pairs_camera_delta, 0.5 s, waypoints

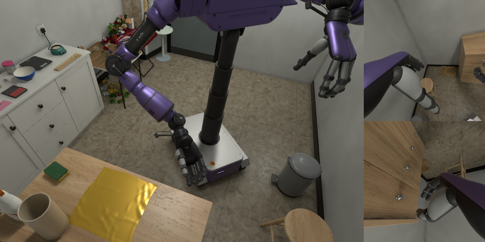R 33 299 1151, 11 58 -81, 36 73 58, 54, tips 26 42 217, 37 122 219, 7 122 219, -22 123 213, -48 127 191. L 583 -191 993, -28 69 67, -23 -72 65, 168, tips 26 19 216, 37 -182 218, 7 -183 219, -22 -184 213, -49 -181 180. Camera 1118, 4 -70 -72

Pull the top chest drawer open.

R: position x=-42 y=+20 z=+5 rotation rx=+7.2 ry=+25.5 rz=+1.7 grip=+1 thumb thumb_x=+0 thumb_y=+0 thumb_z=+0 index index_x=+0 index_y=+0 index_z=+0 middle middle_x=+0 middle_y=+0 middle_z=+0 ring ring_x=+0 ring_y=+0 ring_z=+0 little little_x=+0 little_y=+0 little_z=+0 | L: position x=+0 y=+0 z=+0 rotation rx=-0.1 ry=+0.0 rz=+0.0 thumb thumb_x=+0 thumb_y=+0 thumb_z=+0 index index_x=+0 index_y=+0 index_z=+0 middle middle_x=+0 middle_y=+0 middle_z=+0
